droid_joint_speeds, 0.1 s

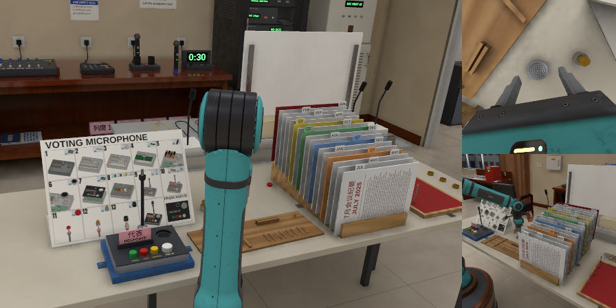R joints 9 -6 122 0 64 2, 549 -80 52, 0 0 -100, 20 98 0, 76. Base. Camera -781 103 737, 92 -12 -37, -10 -99 7

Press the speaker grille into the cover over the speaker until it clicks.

[0.01, 0.05, 0.07, 0.00, -0.12, -0.01, 0.31, 0.000, 0.000, 0.00]
